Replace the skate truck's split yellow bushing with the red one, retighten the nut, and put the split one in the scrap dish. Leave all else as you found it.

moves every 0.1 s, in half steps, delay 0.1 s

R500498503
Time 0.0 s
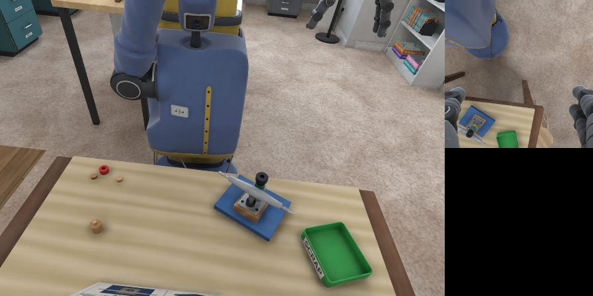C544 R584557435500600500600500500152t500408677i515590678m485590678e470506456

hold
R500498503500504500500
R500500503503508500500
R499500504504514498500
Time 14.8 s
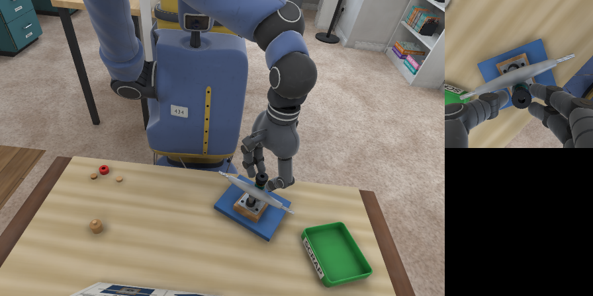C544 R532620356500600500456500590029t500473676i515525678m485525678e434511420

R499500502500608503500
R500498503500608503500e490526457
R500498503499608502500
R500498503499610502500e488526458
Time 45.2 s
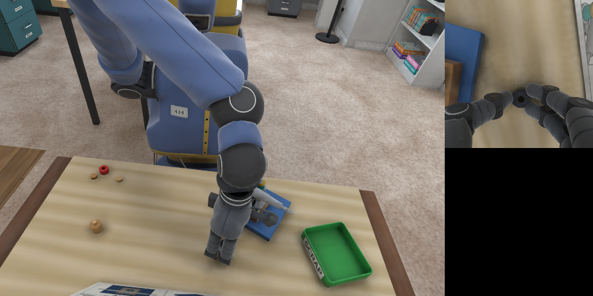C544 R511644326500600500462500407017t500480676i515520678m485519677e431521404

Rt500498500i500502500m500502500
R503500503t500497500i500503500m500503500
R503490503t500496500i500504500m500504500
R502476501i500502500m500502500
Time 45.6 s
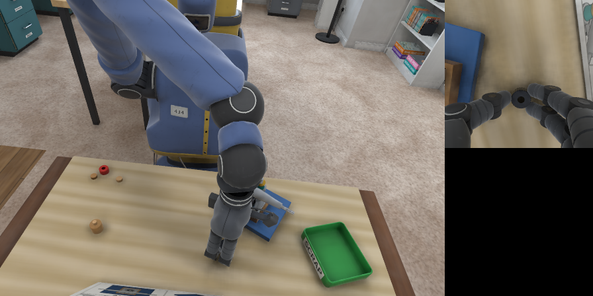C544 R512644326500600500462500407023t500477676i515522678m485522677e431521404

R503458503497502500500t500494500i500505500m500506500
R503442508496502499500m500504500
R509424529490506496500
R515412550484512494500m500501501
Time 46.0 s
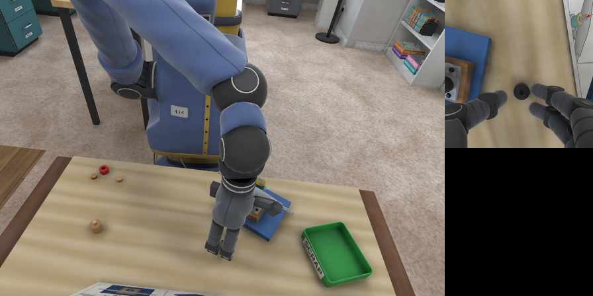C544 R512634327501600498461498408033t500471676i515527678m485527677e431518408

R522414572486516498500e464472548
R530424587490520502500e485478542
R534440593498518509500e511484530
R534454593505514512500e530488523
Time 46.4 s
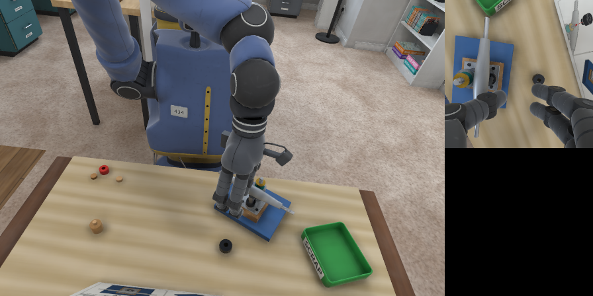C544 R517618342501599488450490414035t500470676i515528678m485528678e424512419

R526480570506510511500e532496509
R517502544505506507500
R509510521
R503504508
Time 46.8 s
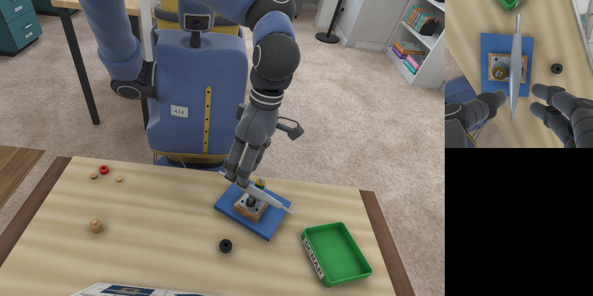C544 R521614355494599490445489417035t500470676i515528678m485528678e428510423

R503500503502500501500
hold
R502502501
R500518503
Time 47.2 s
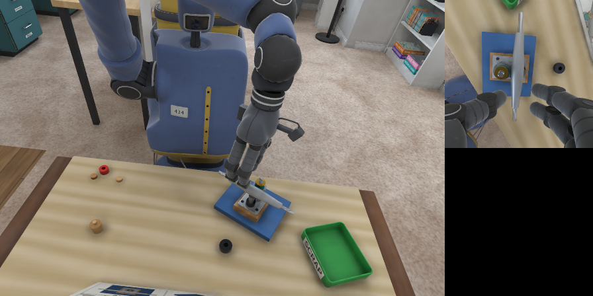C544 R521615355494599491445489417035t500470676i515528678m485528678e429510423

R502534504500498500500
R503544503
R502542501m500499500
R502532501t500504499i500497500m500496499
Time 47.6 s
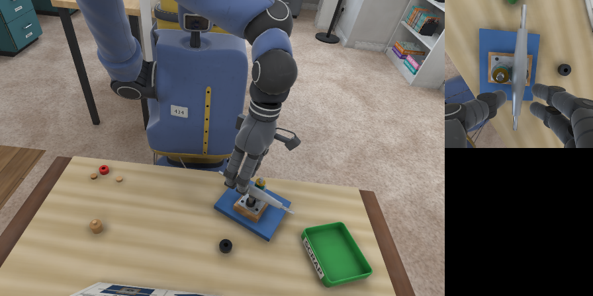C544 R521622355494599491446489417035t500470676i515528678m485528678e428512419

R502520501t500502500i500498500m500499500
R502508504t500505499i500496499m500496499
Rt500499500i500501500m500500501
Rt500499500i500500501m500501500
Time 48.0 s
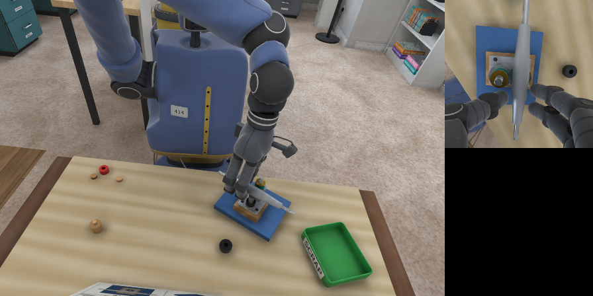C544 R521626355494599491446489417028t500474676i515525677m485525678e428513416

Rt500502501i500498501m500497500
Rt500510501i500489501m500488500
Rt500511501i500488500
Rt500503499i500496499m500497499
Rt500511494i500491495m500493496
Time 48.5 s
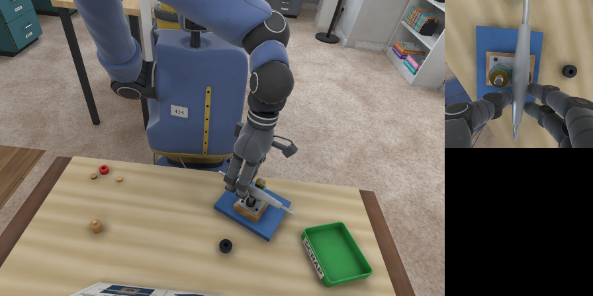C544 R521626355494599491446489417017t500479677i515520679m485518679e428513416

Rt500522488i500482491m500485492
Rt500528486i500478490m500480491
Rt500527486i500477490m500480491
Rt500529486i500475490m500478491
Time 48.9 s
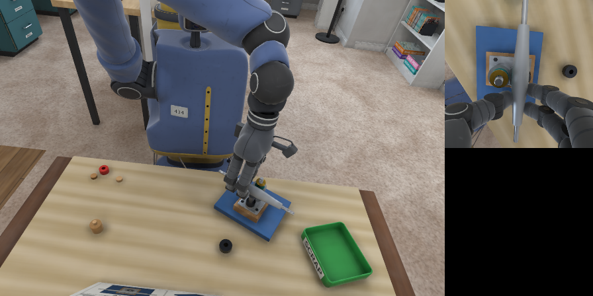C544 R521627355494599491446489417015t500481675i515519678m485517677e428513416

hold
Rt500528486
hold
R502494501
R502488501
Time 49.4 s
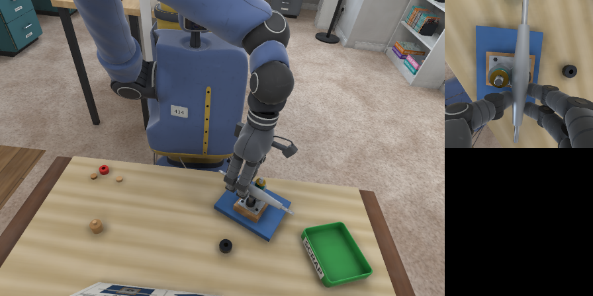C544 R521626355494599491446489417014t500481675i515519678m485517677e428513416

R503484503
R503484503
R502486501
R502484501
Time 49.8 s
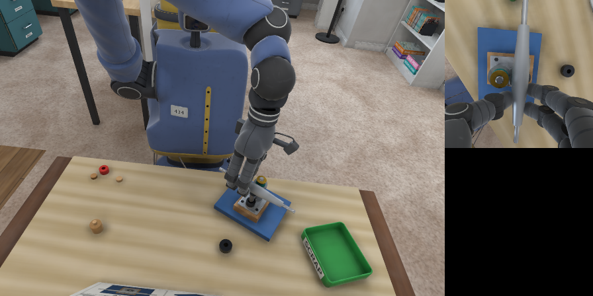C544 R521624355494599491446489417014t500481675i515519678m485517677e428513417

R502484501
R502484501
R502486501
R503486503
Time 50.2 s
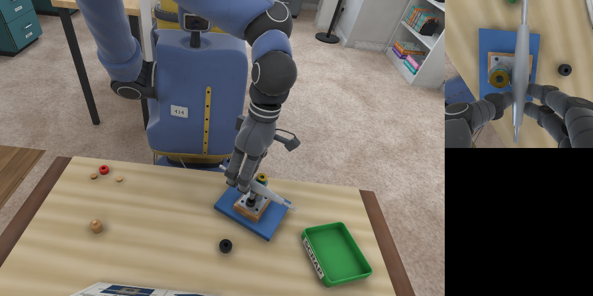C544 R521621355494599491446489417014t500481675i515519678m485517677e428512419

R503486503
R502484501
R502484501
R502486501
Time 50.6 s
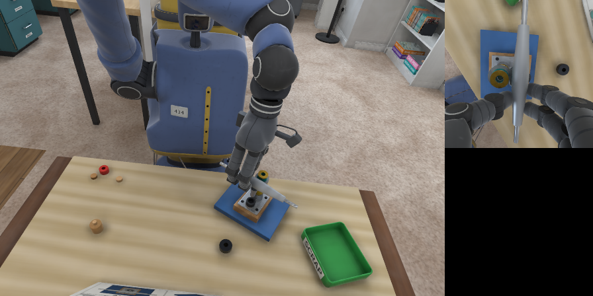C544 R521619355494599491446489417014t500481675i515519678m485517677e428511420

R502486501
R502486501
R503486503
R503488503
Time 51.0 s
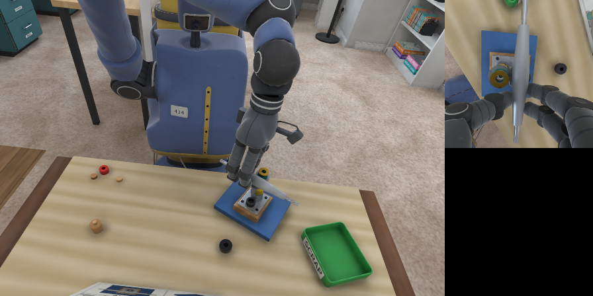C544 R521616355494599491446489417014t500481675i515519678m485517677e428510422

hold
hold
Ri500475488
hold
R500486503
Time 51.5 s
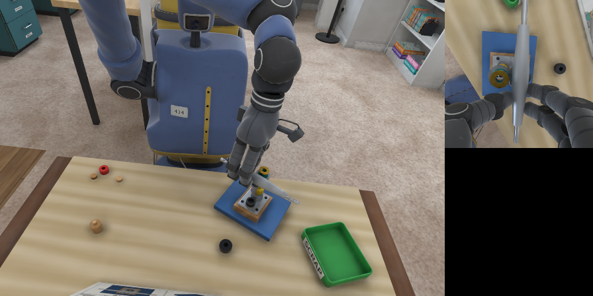C544 R521616355494599491446489417014t500481675i515519678m485517677e429510422

R499472502
R476474498
R447488491500502500500
R423502489
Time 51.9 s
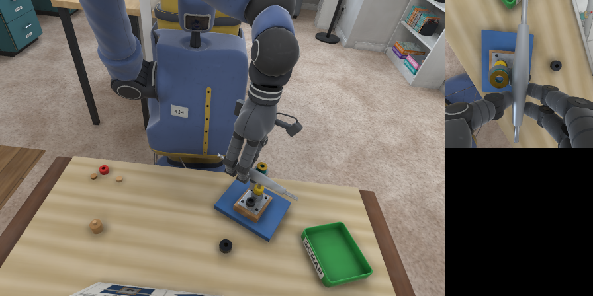C544 R518612355494599491446489417014t500481675i515519678m485517677e427509425

R414504486498504499500e421512482
R411508487497504500500e416514481
R411510487499504502500e426512491
R414508489499504502500e422520483
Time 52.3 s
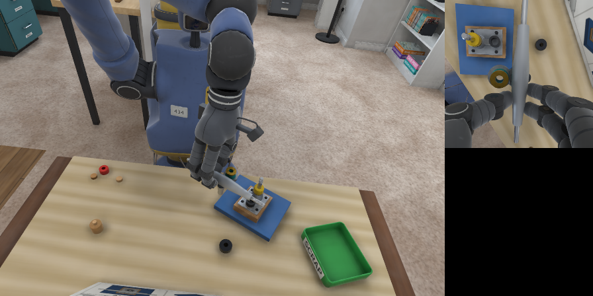C544 R499614351494599491444489418014t500481675i515519678m485517677e412510423

R413508488497506500500e416526481
R411510487498506499500
R411510487500508500500
R413508488499508502500
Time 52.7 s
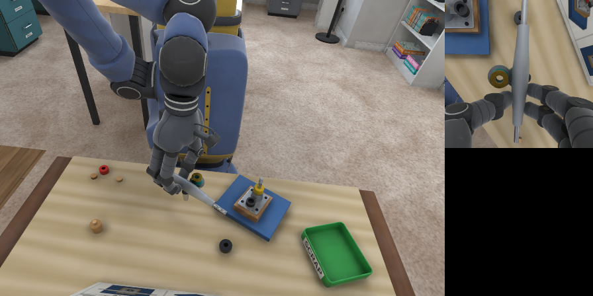C544 R480617348495599490440489421014t500481675i515519678m485517677e394515421

R414510489497508500500
R413510488497508500500
R411512487497508500500
R414512486497506500500e424534493
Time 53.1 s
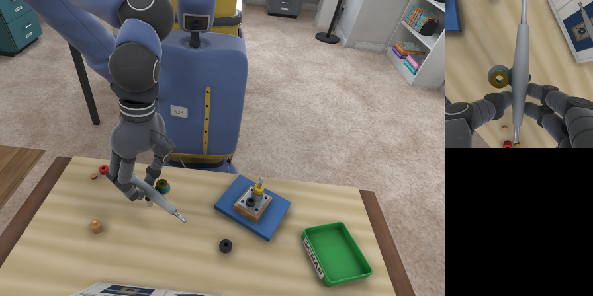C544 R461619345495599489436488424014t500481675i515519678m485517677e380518423

R413512488497506500500e424538493
R411514487
R415514488499504502500
R415516488499504502500
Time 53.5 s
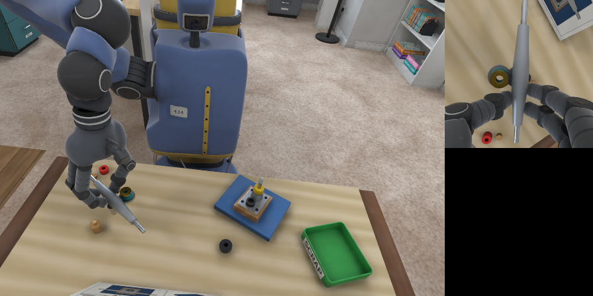C544 R442623342495599488433488427014t500481675i515519678m485517677e364525424

R417520486e447524515
R431522491499502502500e457522513
R453522494499502502500e469520505
R476514498
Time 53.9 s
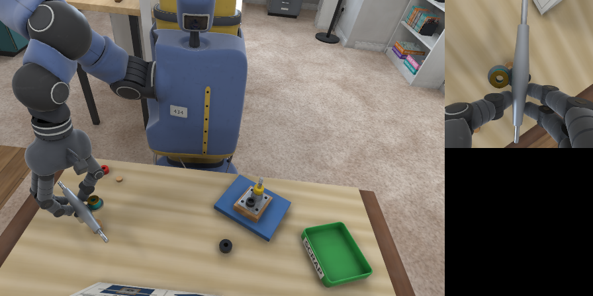C544 R426628340495599488431488428014t500481675i515519678m485517677e353529427

R490506499
R499498502
hold
hold
hold
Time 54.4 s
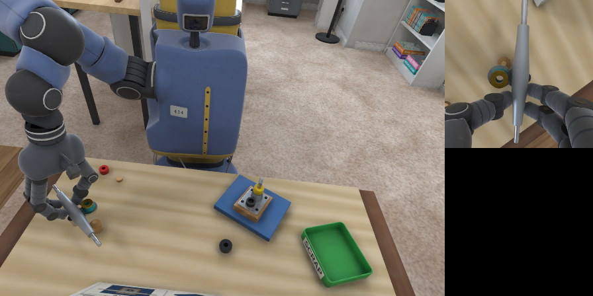C544 R423630339494599488431487429014t500481675i515519678m485517677e351531427

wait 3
R512502486
R519512474
R517528480
R507538495
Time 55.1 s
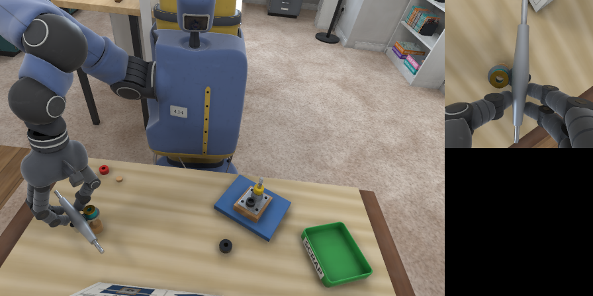C544 R425632335494599488431487428014t500481675i515519678m485517677e353531424

R500534503500500497500
R500522503
hold
R503500503
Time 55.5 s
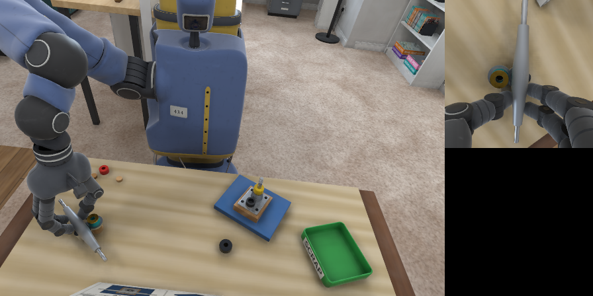C544 R425639335495599489431488428014t500481675i515519678m485517677e351535420

hold
hold
R502498501t500521491i500480492m500484494
Rt500507497i500493497m500494498
Rt500499500i500501500m500501500
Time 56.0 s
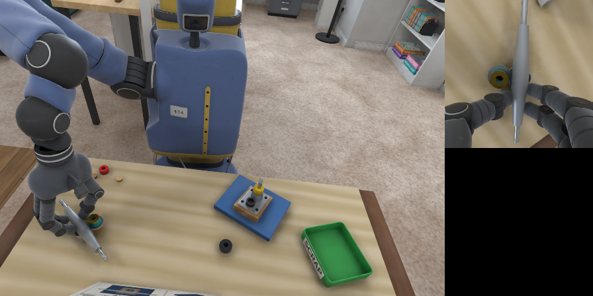C544 R426639335495599488431488428014t500481675i515519678m485517677e351535420

Rt500498500i500502500m500502500
Rt500497500i500503500m500503500
R502496501t500497500i500504500m500504500
R502486501t500493500i500507500m500508500
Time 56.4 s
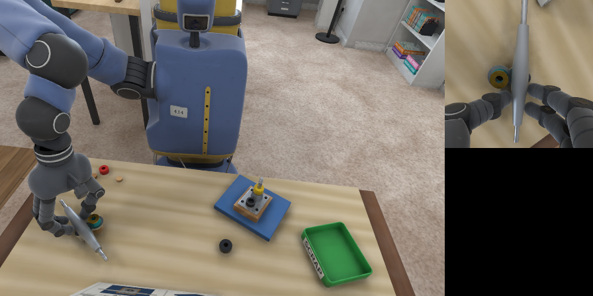C544 R426639335495599488431488428021t500477676i515522678m485520677e351535420

R502476501t500495501i500504500m500506501e505488510
R502464501t500495501i500504500m500506501
R503454503
R509444502499502502500
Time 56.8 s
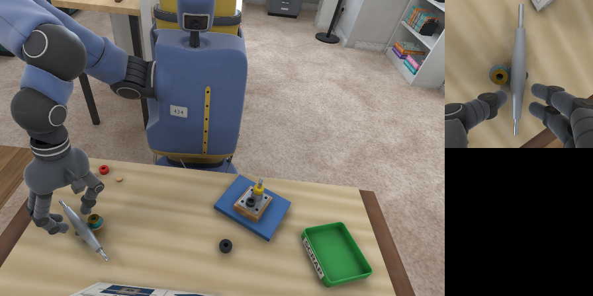C544 R426634335495599488431488429033t500471676i515527678m485527678e352533422

R519438506497504500500
R551444512493510496500
R581454520488514492500e518486507
R601466524482520487500e512492505
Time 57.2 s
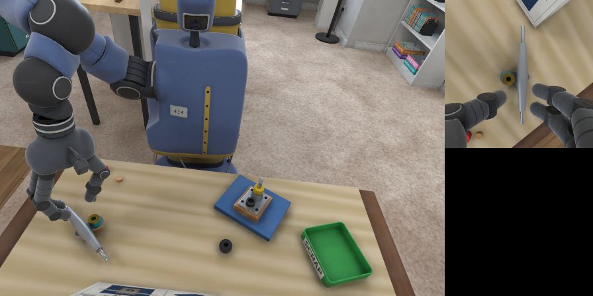C544 R433623337496599485427487433035t500471677i515528678m485528678e355529426

R607472526479526482500
R608480528481534476500
R610484526487542473500e509504481
R611486524495548472500e526498473
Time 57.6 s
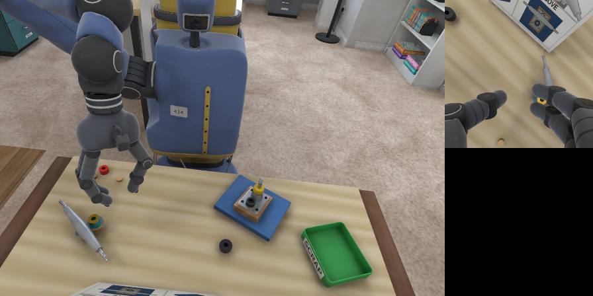C544 R455618342504596472413489451035t500471677i515528678m485528678e358527426

R614486524502554473500e539498465
R614490524506558471500e545500457
R612492523508560472500e549500455
R611490524509558474500e555500455
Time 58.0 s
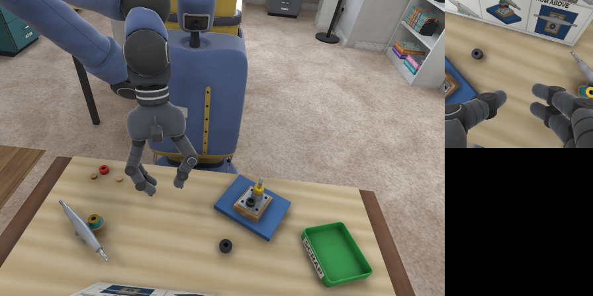C544 R478616346511595470401508489035t500471677i515528678m485528678e368525419

R612492523511556475500e560502454
R612492523517550483500e580498453
R611492522525544492500e603494451
R606494518530534502500e623492456
